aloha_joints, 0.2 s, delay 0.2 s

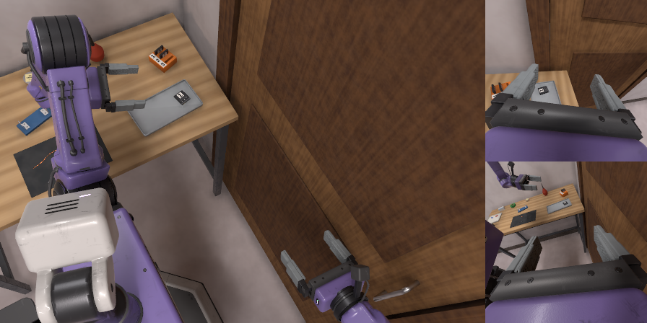R joints 99 69 88 126 131 46 -60, 413 -52 1122, 4 92 -39, 99 -8 -7, 94. L joints 160 33 -81 126 121 -113 51, 283 521 1024, 93 -25 -26, -27 -96 -5, 94. Torso joints 749. Camera 139 -111 2002, 26 30 -92, 86 -50 8
[2.789, 0.582, -1.419, 2.199, 2.104, -1.975, 0.887, 1.00, 1.726, 1.212, 1.530, 2.207, 2.289, 0.796, -1.050, 1.00, 0.749]

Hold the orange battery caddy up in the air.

[2.568, 0.647, -1.212, 2.030, 2.289, -1.661, 0.926, 1.00, 1.726, 1.212, 1.531, 2.206, 2.290, 0.798, -1.052, 1.00, 0.749]
